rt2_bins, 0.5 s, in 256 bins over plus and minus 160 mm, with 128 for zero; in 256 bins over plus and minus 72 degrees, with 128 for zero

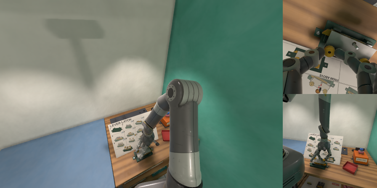R 443 26 78, 0 0 -100, -57 82 0, 19, tips 0 -23 176, 30 111 168, 0 20 178, -30 103 172. Base. Camera 28 143 905, 82 -13 -56, -15 -99 0

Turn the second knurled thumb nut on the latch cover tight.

0 127 128 128 128 128 98 208 128 121 129 128 126 129 128 136 129 128 129 128 128 128 128
